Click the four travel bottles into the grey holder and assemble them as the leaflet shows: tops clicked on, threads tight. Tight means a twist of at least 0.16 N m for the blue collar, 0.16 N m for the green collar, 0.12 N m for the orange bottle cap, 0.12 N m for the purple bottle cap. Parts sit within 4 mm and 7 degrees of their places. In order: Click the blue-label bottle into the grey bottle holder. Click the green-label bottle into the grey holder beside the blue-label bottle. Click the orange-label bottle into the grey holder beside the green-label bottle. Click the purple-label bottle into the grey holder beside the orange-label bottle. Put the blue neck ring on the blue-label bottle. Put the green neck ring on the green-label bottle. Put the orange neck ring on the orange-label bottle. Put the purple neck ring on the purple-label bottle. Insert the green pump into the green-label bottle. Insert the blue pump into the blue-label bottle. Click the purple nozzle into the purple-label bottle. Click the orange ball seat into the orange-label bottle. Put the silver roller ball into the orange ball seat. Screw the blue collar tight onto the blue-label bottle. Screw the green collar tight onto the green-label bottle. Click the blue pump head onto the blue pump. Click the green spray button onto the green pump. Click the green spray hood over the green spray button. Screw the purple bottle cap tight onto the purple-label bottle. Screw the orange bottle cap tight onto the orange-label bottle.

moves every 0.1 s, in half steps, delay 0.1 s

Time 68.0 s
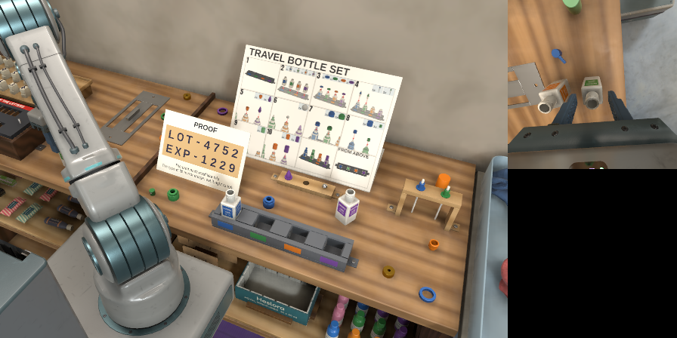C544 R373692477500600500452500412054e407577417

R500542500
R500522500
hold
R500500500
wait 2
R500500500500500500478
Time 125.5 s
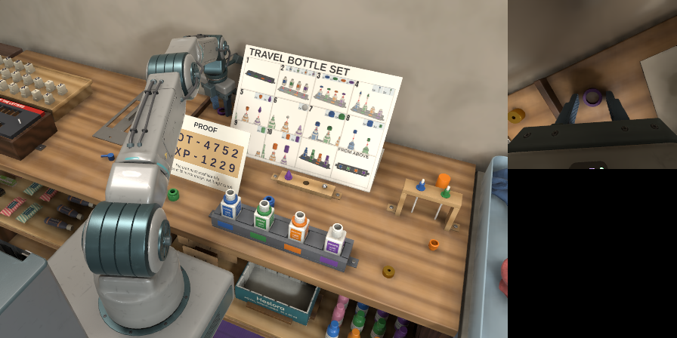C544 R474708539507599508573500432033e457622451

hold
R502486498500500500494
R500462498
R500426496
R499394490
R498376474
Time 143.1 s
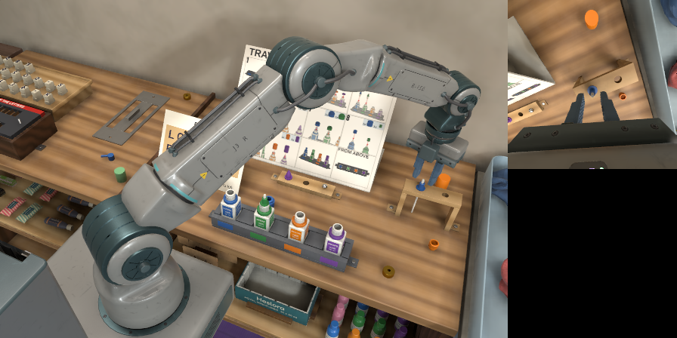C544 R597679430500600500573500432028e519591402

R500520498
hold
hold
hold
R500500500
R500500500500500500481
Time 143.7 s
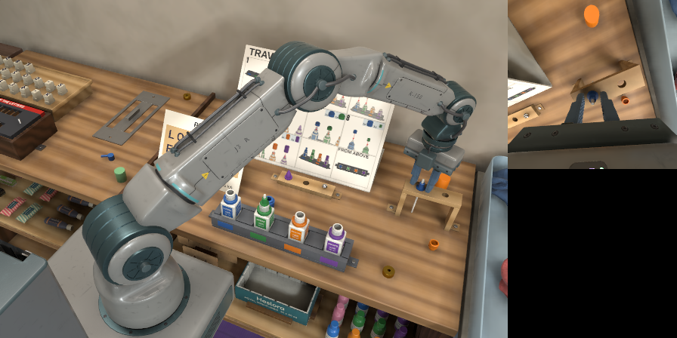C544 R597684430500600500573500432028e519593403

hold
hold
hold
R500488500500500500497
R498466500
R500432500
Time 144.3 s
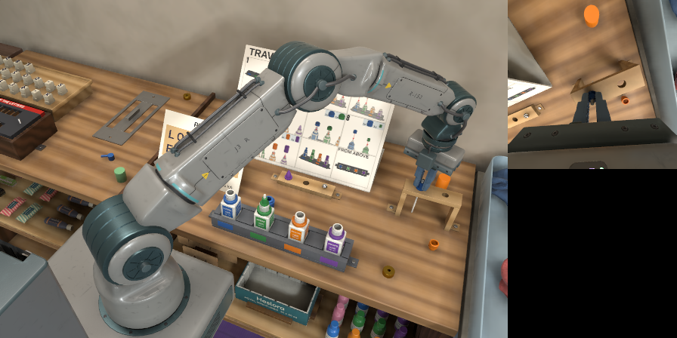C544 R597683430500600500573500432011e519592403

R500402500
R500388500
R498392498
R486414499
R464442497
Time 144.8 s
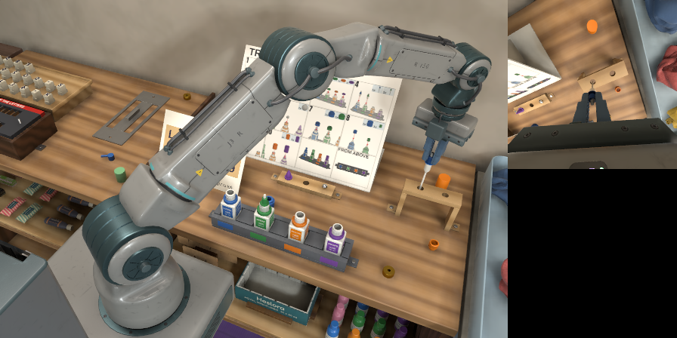C544 R597661430500600500573500432011e515585400

R432470498
R402486497
R380498498
R370502495
R370502495
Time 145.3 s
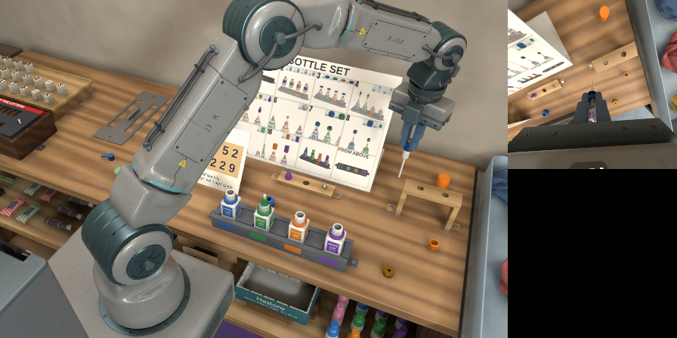C544 R575653429500600500573500432011e495565396

R370502495
R370504495
R370504495
R372504495
R372502495
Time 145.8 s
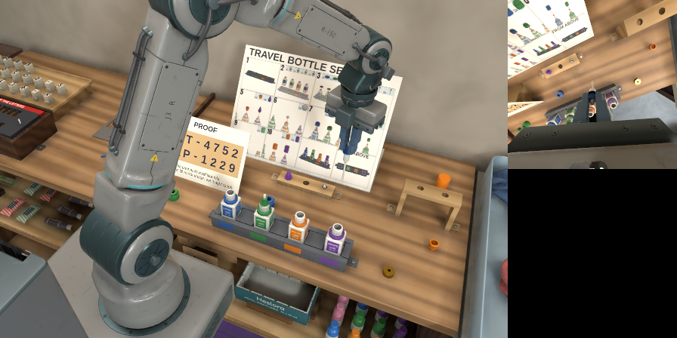C544 R546654427501600500573500432011e478553389

R370502495
R370502497
R370504497
R372504495
R374504495
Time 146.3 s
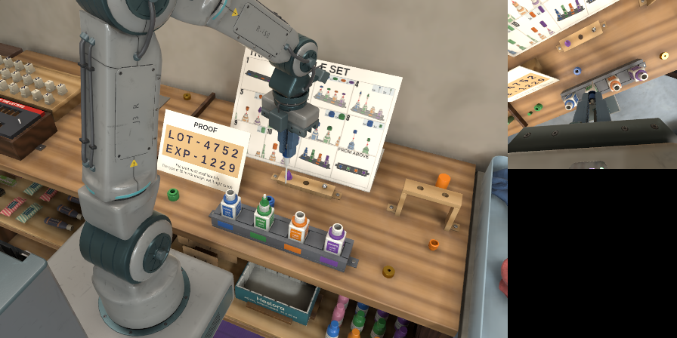C544 R514654426501600500573500432011e461546375

R380504496
R400512497
R430522498
R462522499
hold
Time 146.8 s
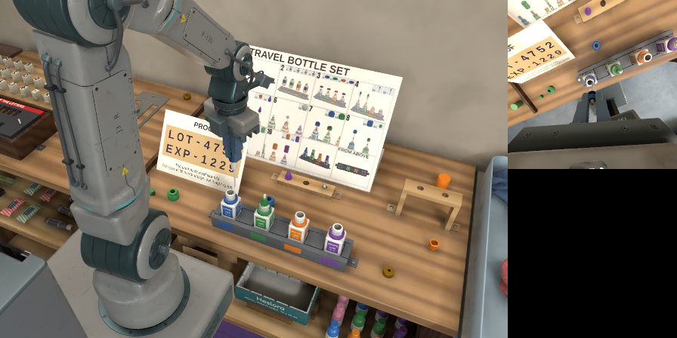C544 R486658424501600500573500432011e453544364

R498502500
hold
hold
R502522500
R502544500500500502500
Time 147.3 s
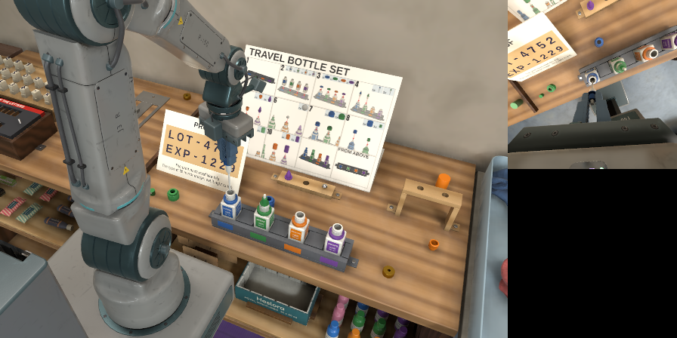C544 R485658424500600500573500432011e453544364

R502564500
R502570500
R500570500
R500566500
R500554500
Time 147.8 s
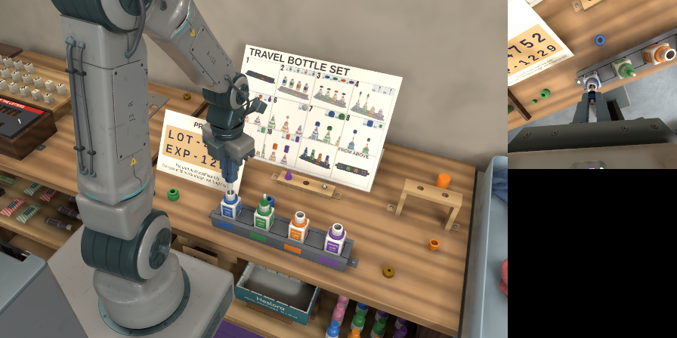C544 R486673424499600500573500432011e458546377

R500540500
R500520500
hold
R500500500
hold
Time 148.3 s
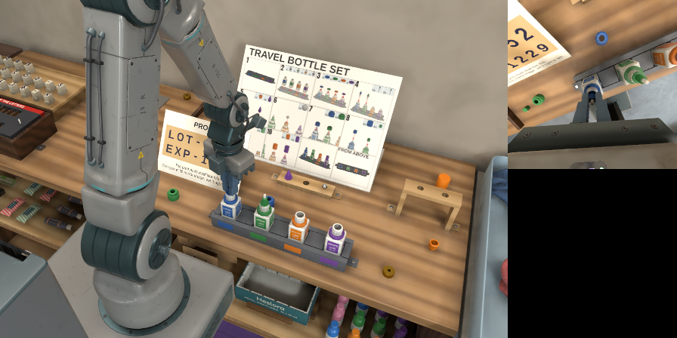C544 R486681424499600500573500432011e461548385

hold
R500500500500500500519
hold
hold
hold
R500488500
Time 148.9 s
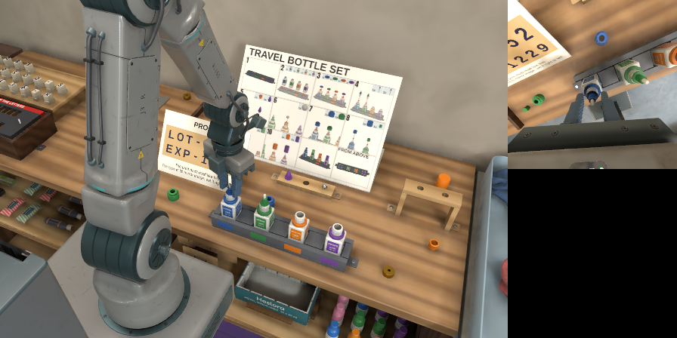C544 R486682424499600500573500432030e461548385

R500468500
R504456504
R511458511
R528478527500500500500
R550504547
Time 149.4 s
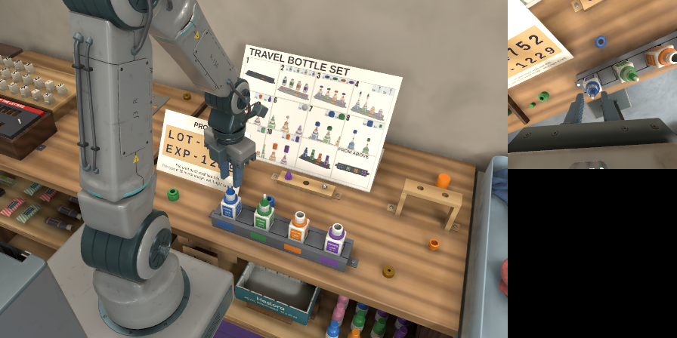C544 R488673427499600500573500432030e459546379

R569530564
R580544575
R585550580
R587552582
R587552582500500498500
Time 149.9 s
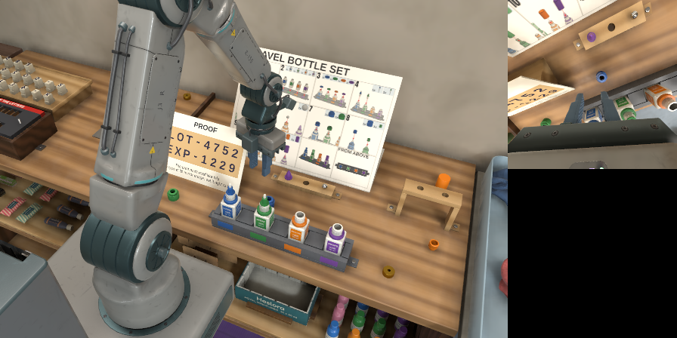C544 R505682443499600500573500432030e469554397

R585552580
R571552566e544562568
R548550546
R526536526
R511518509
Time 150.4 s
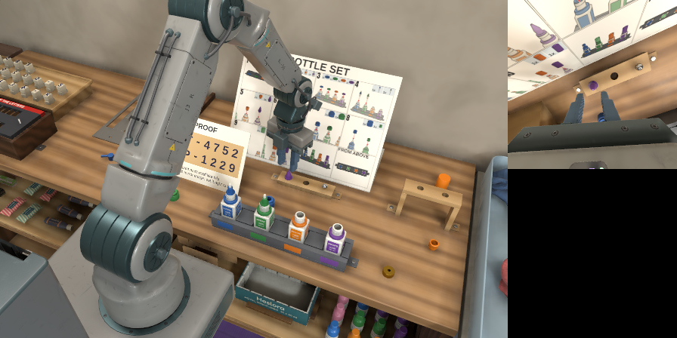C544 R521695459500600499573500432030e481569415

hold
hold
hold
R500516498
R498532498
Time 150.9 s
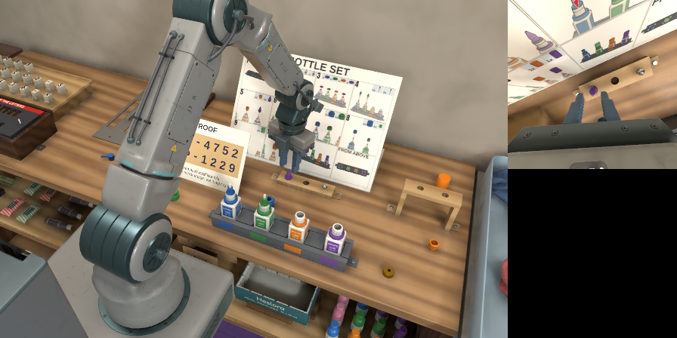C544 R522696460500600500573500432030e483571417

R498540498
R500532498
R500518498
R500508500
hold
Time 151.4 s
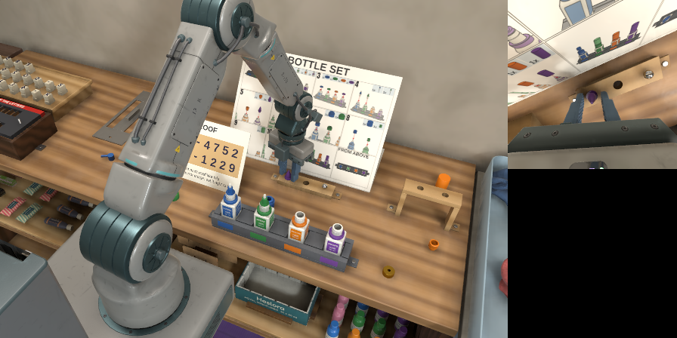C544 R522704459500600500573500432030e485575419

hold
hold
R500500500500500500479
hold
hold
hold
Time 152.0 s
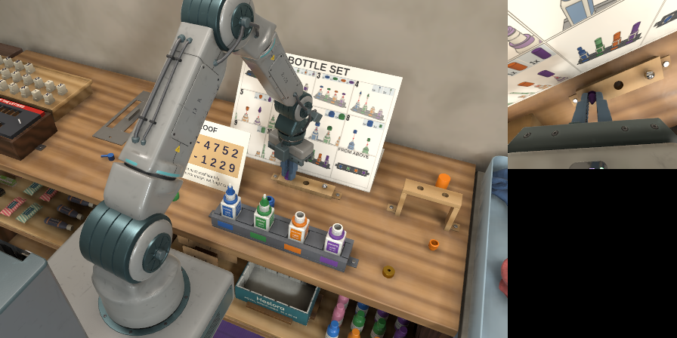C544 R522704459500600500573500432013e485575420

R500488498
R500466496500500500496
R508448479
R518442449
R530446414
R538450391
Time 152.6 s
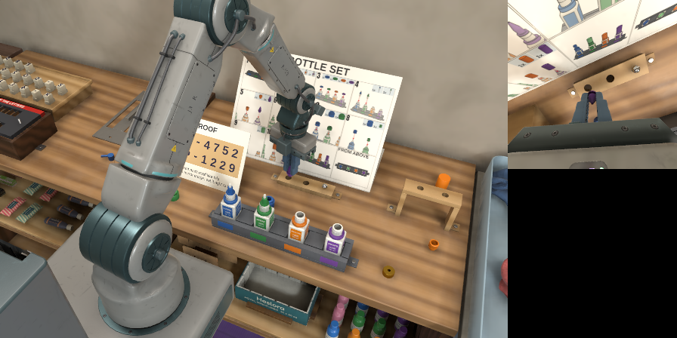C544 R523695455500600500573500432013e484569414

R543456379
R543458375
R543458375
R543456375
R543458379
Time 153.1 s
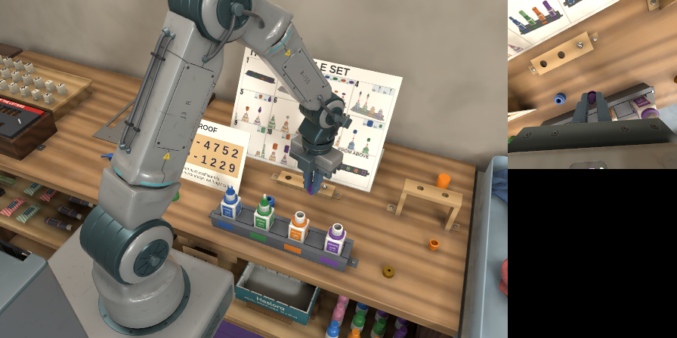C544 R535683423500600500573500432013e485557391

R540462383
R533476402
R522496432
R513508463
R507508485
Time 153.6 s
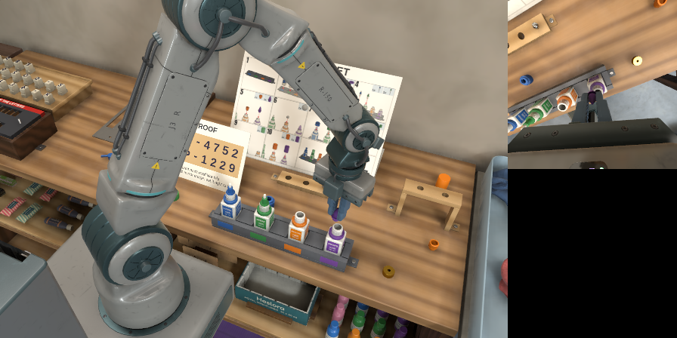C544 R543677400500600500573501432013e486553381

hold
R500500500
hold
hold
R500506502
R500512504
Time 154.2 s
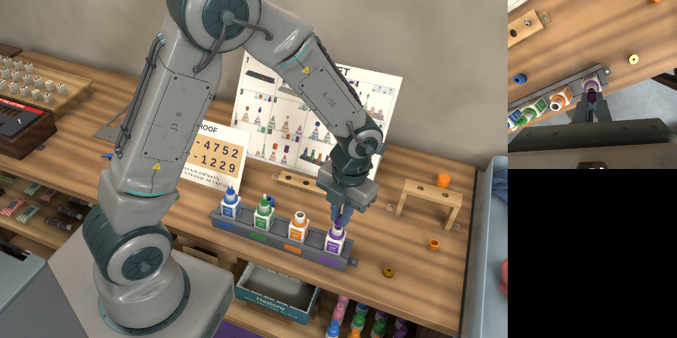C544 R544678398500600500573500432013e487554381

R498516502
R498518502
R500522500
R500526500
R500526500
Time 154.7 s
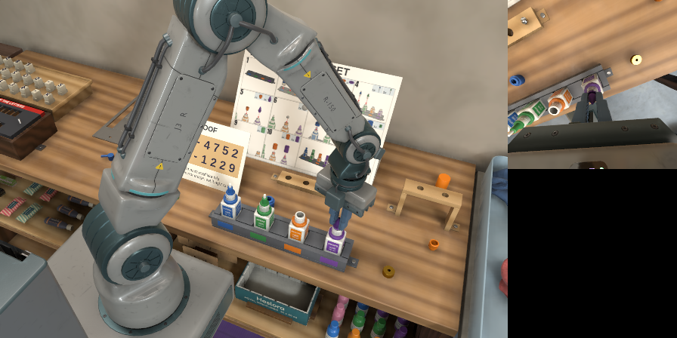C544 R543682399500600500573500432013e489555382

R500532500
R500534500
hold
hold
R500512500
R500498500
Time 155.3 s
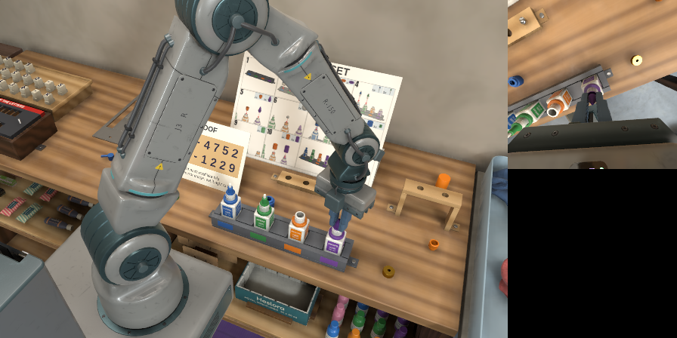C544 R544682399500600500573500432013e490556382

R500494500
hold
hold
R500494500500500500524
hold
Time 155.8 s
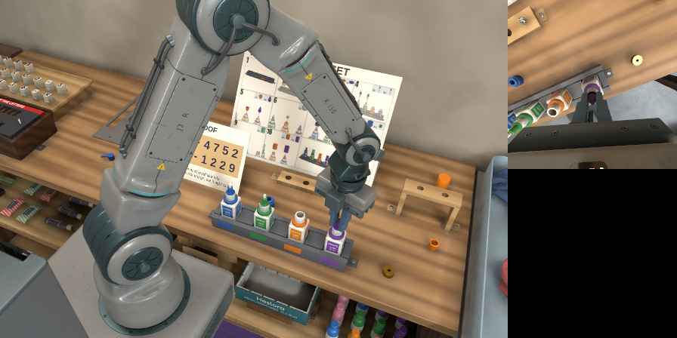C544 R544682399500600500573500432013e489556382

hold
hold
R500496500
R500480500
R500464500
R508460503
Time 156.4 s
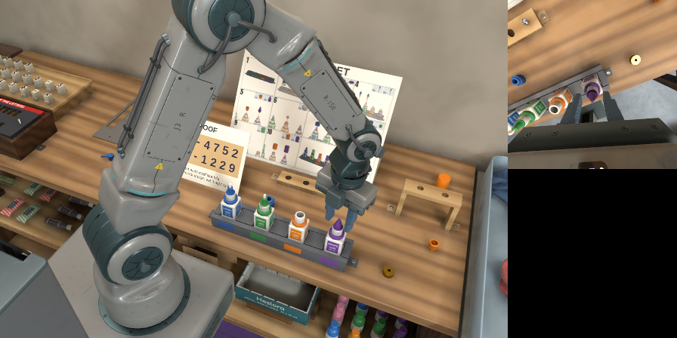C544 R544678399500600500573500432037e487554381

R519468510
R544492520
R568518526
R590540530
R602550527
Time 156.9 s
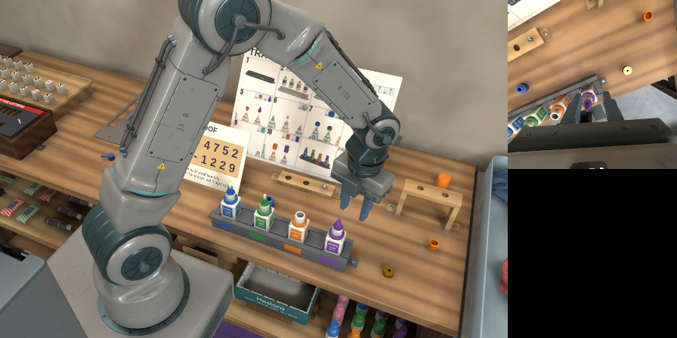C544 R554676403500600500573500432037e490556383

R609554521
R611556514
R612556504
R613554496
R612554486
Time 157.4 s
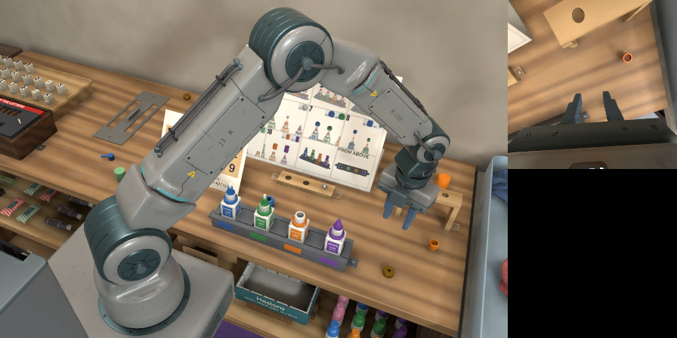C544 R581690407499600500573501432037e512574390

R604552479
R584542479
R560530483
R531514491
hold
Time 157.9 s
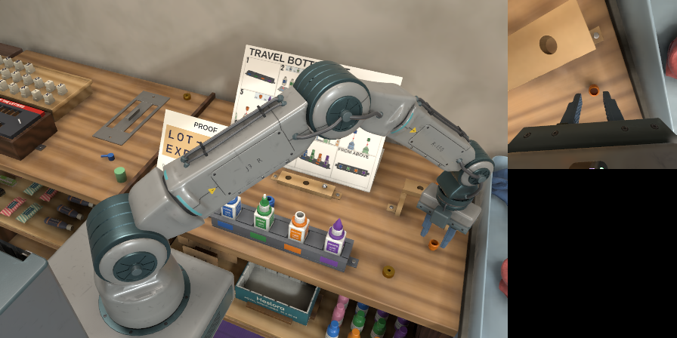C544 R602700403499600500573501432037e528594388

R500498500500500498500
hold
R500500500
R500506502
R500518504
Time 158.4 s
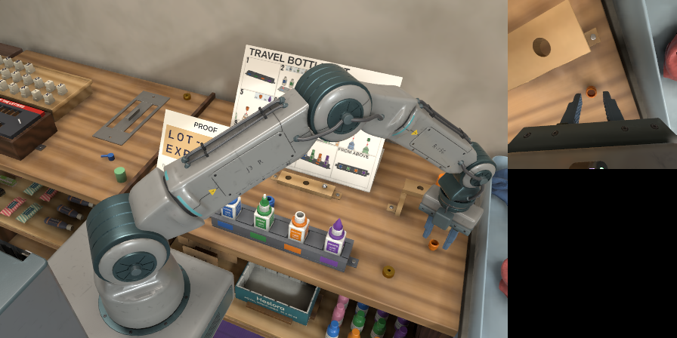C544 R602700403500600500573500432037e529595388

R499524506
R500524504
R500516502
hold
hold
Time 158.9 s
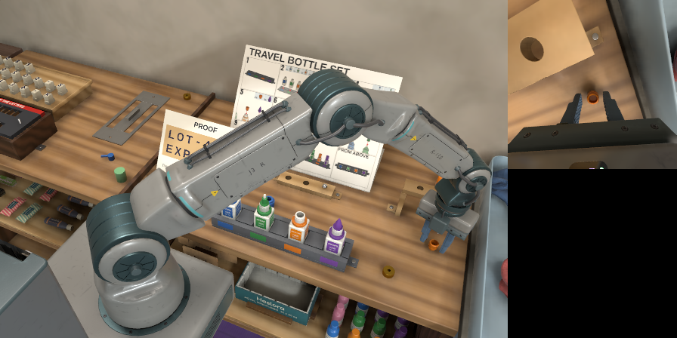C544 R602705404500600500573500432037e530598389

hold
R500500500500500500478
hold
hold
hold
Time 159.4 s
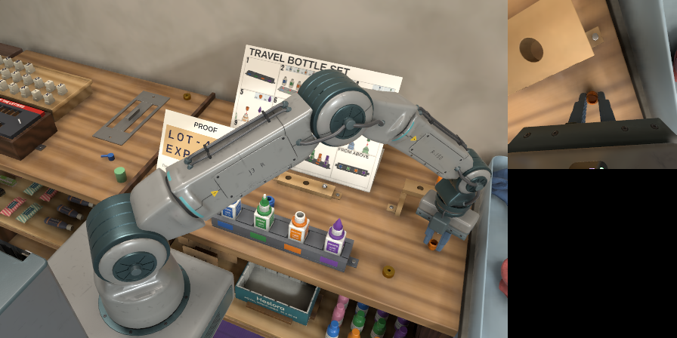C544 R602705404500600500573500432020e530598389

R496488500
R492466501500500500494
R469446509
R438438523
R405442530
R385450532
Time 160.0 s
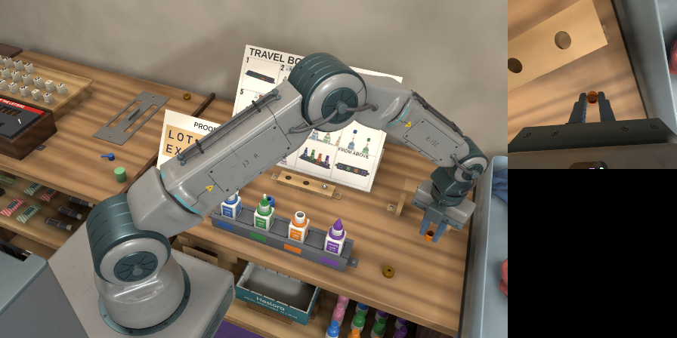C544 R596697406500600500573500432020e524589389

R375460527
R372464523
R370464515
R369464507
R369464501
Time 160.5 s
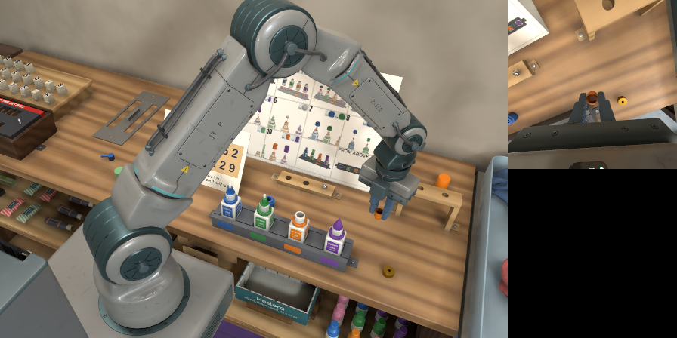C544 R566686412501600500573500432020e504567391

R370466495
R374466489
R381470484
R401482481
R431500486
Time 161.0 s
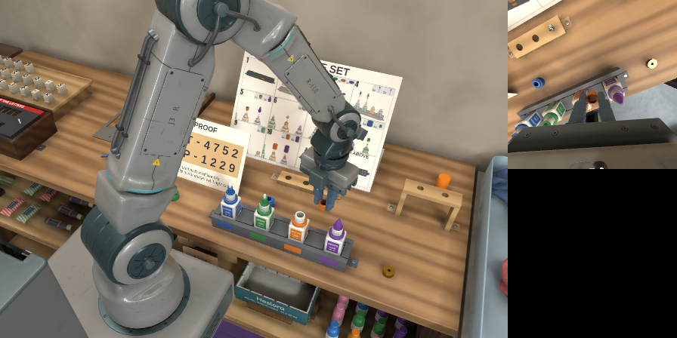C544 R534677410501600500573500432020e481552384

R463510491
R484510497
R496502500
hold
hold
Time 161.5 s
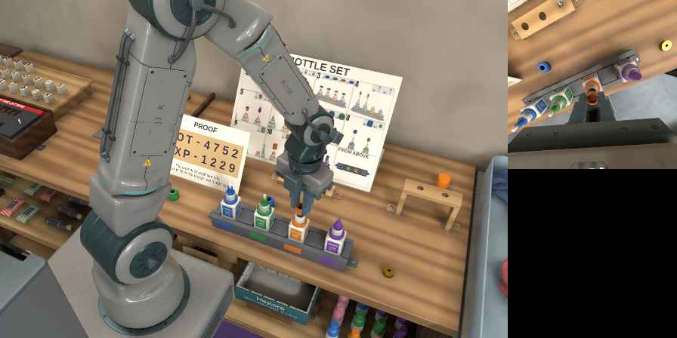C544 R524678407500600500573500432020e476550381

R502506500
R502512500502500500500
R500516500
R500518500
R500520500
